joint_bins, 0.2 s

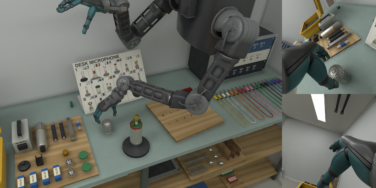R joints 36 15 -29 128 -6 -67 44, 583 -62 629, 76 30 -57, 61 -7 79, 96, tips 15 -12 123, 21 106 124, 4 106 125, -13 107 122. L joints 18 2 -51 82 -15 -69 56, 493 -47 108, 0 -1 -100, -100 0 0, 74, tips 15 -2 124, 21 -92 126, 4 -92 125, -12 -92 122. Torso joints 601. Base. Camera 734 885 1009, -33 -71 -62, -91 41 2

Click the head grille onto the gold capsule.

128 128 128 128 128 128 128 255 128 128 128 128 128 128 128 128 128 128 128 128 128 128 128 126 127 130 129 197 128 128 128 128 128 128 128 128 128 128 128 128 128 128 128 128
